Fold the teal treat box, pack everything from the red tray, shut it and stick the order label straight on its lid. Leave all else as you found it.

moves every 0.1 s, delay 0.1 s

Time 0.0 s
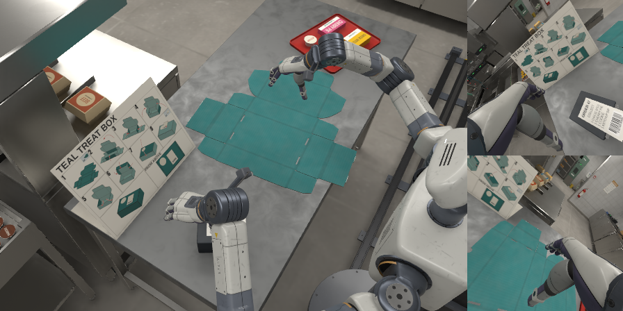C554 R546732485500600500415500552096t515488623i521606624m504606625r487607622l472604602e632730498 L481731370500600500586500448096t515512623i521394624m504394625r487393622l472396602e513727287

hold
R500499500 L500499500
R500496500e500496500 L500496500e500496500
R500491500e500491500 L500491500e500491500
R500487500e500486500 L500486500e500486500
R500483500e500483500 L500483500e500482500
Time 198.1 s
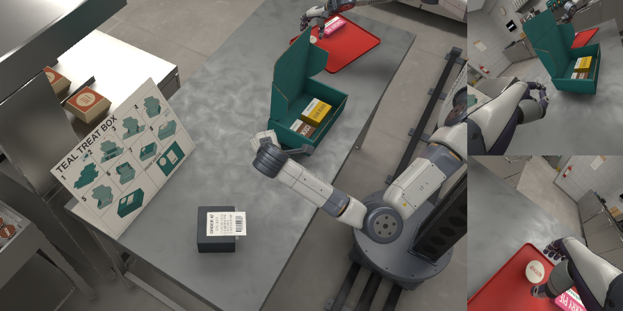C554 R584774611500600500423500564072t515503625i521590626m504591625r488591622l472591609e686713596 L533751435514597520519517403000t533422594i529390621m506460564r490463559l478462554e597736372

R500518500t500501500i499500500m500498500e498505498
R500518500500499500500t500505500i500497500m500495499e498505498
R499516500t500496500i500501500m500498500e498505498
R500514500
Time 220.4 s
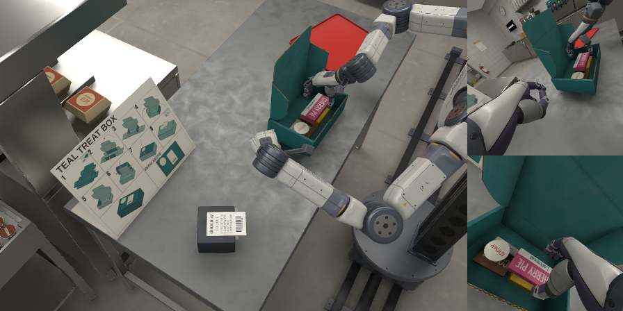C554 R579766506499600500418500557074t515502625i521591625m504592626r487592622l472594608e645719563 L533751435514597520519517403000t533422594i529390621m506460564r490463559l478462554e597736372

R529487483
R530491492
R530495506e508490515
R533497524500499500500e519483530
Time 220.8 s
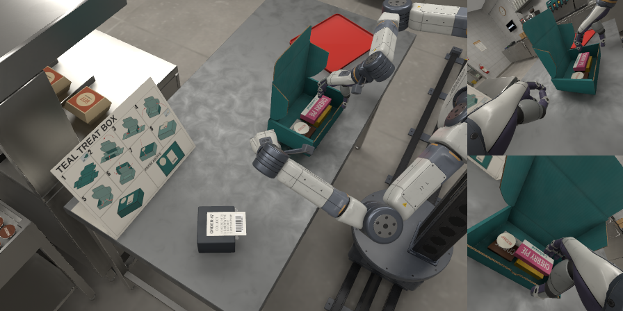C554 R591760501499600500418499557074t515502625i521591625m504592626r487592622l472594608e645718563 L533751435514597520519517403000t533422594i529390621m506460564r490463559l478462554e597736372

R538497539499498500500e535486544
R540494549496495501500e554492553
R538490555493492502500e573492558
R529486553491489503500e583496551
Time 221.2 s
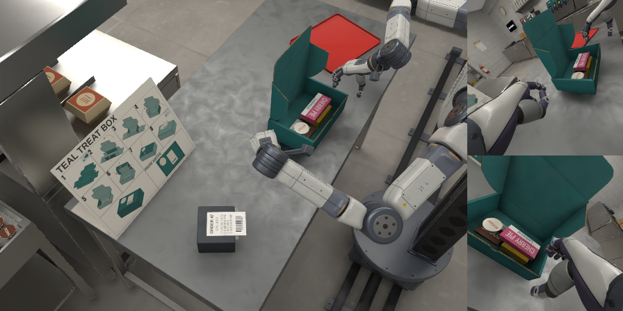C554 R605758515498600498416499554074t515502625i521591625m504592626r487592622l472594608e658712581 L533751435514597520519517403000t533422594i529390621m506460564r490463559l478462554e597736372

R516484547491488503500e580498538
R498484540489486504500e567493524
R481481537486482505500e554491515
R468478536484479507500e539494509
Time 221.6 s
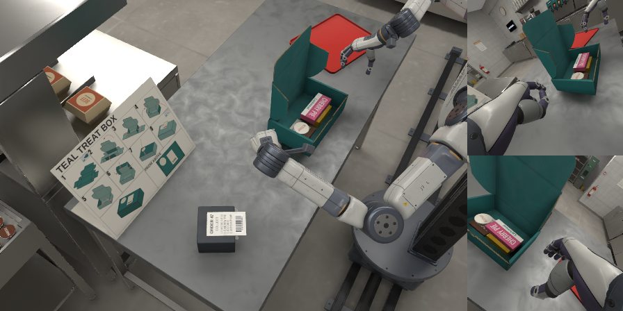C554 R612752535495598483407502538074t515502625i521591625m504592626r487592622l472594608e690710598 L533750435514597520519517403000t533422594i529390621m506460564r490463559l478462554e597736372

R460476536482478508500
R457476537481478509500
R456476536482478509500
R458478532483479508500
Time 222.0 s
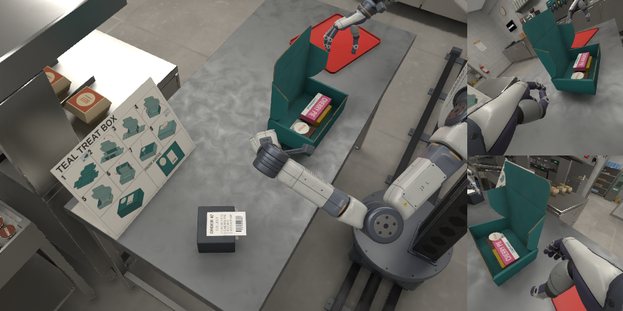C554 R597742549495591458400498507074t515502625i521591625m504592626r487592622l472594608e699709601 L533751435514597520519517403000t533422594i529390621m506460564r490463559l478462554e597736372

R469483522487484507500
R481490513492490505500
R491495506496495502500
hold
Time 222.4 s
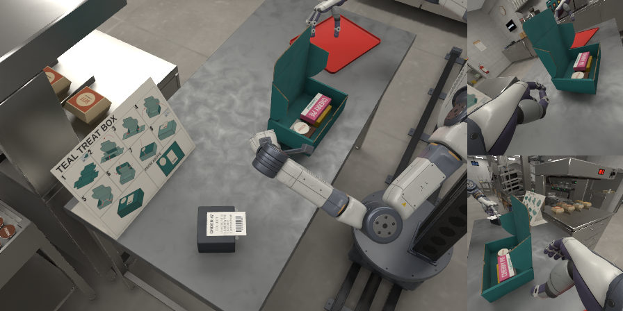C554 R584734558500580441402488484074t515502625i521592625m504592626r487592622l472594608e688714597 L533751435514597520519517403000t533422594i529390621m506460564r490463559l478462554e597736372

hold
R500500500
hold
Lt500508510i499500501m500501505r500500501
Lt496534527i496502502m499498527r500503514l501503505
